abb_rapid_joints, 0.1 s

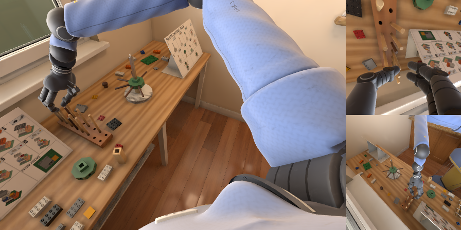R joints 104 15 -105 98 -46 9 53, 760 237 208, 7 50 -86, -61 71 36, 18, tips 0 -21 177, 15 20 178, -15 19 178. Torso joints 587. Base. Camera 128 -34 689, 59 -26 -76, -40 -91 0
MoveAbsJ [104.1,14.8,-105.1,98.4,-46.0,9.2,52.5], vmax, fine, tool0;
g_MoveTo 17.6;
Set_thumb [0.0,-20.8,177.0];
Set_index [15.2,19.6,178.3];
Set_middle [-15.2,19.1,177.8];
Set_torso [586.8];
Set_base [0.0,0.0,0.0];

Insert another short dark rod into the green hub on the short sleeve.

MoveAbsJ [103.6,14.7,-105.3,98.3,-45.8,8.9,52.2], vmax, fine, tool0;
g_MoveTo 17.5;
Set_thumb [0.0,-21.3,176.9];
Set_index [15.2,19.6,178.5];
Set_middle [-15.2,18.9,177.7];
